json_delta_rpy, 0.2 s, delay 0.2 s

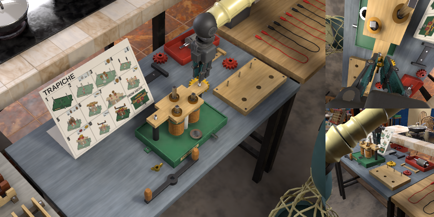R 678 48 192, 0 0 -100, 99 -15 0, 18. Base. Camera 43 1128 1407, 40 -52 -75, -80 -61 0

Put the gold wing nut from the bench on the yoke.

{"arm": {"rotation": {"roll": -0.1, "pitch": 0.0, "yaw": 0.2}, "grip": 0.00}}
